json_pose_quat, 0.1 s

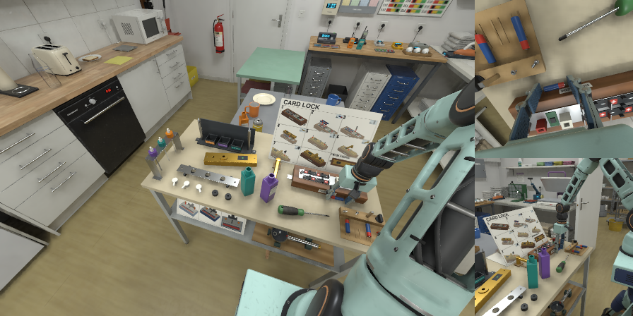R 491 -128 22, 8 0 -100, 0 100 0, 64. Base. Camera -4 159 681, 65 20 -73, 30 -95 0
{"arm": {"position": [0.491, -0.128, 0.022], "rotation": [0.041, -0.002, 0.999, 0.000], "gripper": 0.064}, "base": [0.000, 0.000, 0.000]}

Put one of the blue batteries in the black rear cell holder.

{"arm": {"position": [0.491, -0.128, 0.017], "rotation": [0.042, -0.002, 0.999, 0.000]}}
